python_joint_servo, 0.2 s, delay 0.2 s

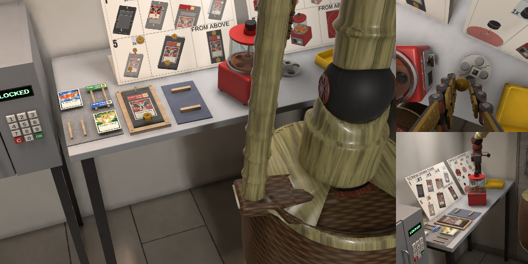R joints 5 11 32 92 0 46 -42, 581 -47 138, -1 0 -100, 61 -79 0, 22. Torso joints 244. Camera -567 368 775, 75 -10 -65, -13 -99 0
arm.servo_j([0.085, 0.200, 0.551, 1.599, -0.003, 0.796, -0.738])
arm.gripper.move(0.022)
torso.move(0.244)

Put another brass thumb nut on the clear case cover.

arm.servo_j([-0.063, 0.281, 0.492, 1.477, 0.005, 0.892, -0.804])
arm.gripper.move(0.018)
